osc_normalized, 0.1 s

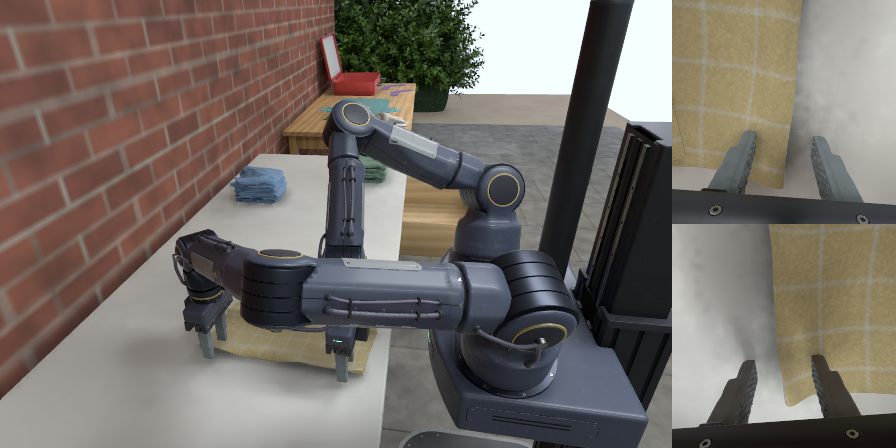R 335 111 823, 0 3 -100, -3 -100 -3, 46. L 615 97 823, 0 3 -100, 5 100 3, 46. Base. Camera 214 729 1457, 19 -87 -46, -98 -19 -3

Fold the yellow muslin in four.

[-0.001, -0.003, -0.003, 0.000, 0.000, 0.000, 0.17, -0.001, -0.002, -0.004, 0.000, 0.000, 0.000, 0.16, 0.000, 0.000, 0.000]
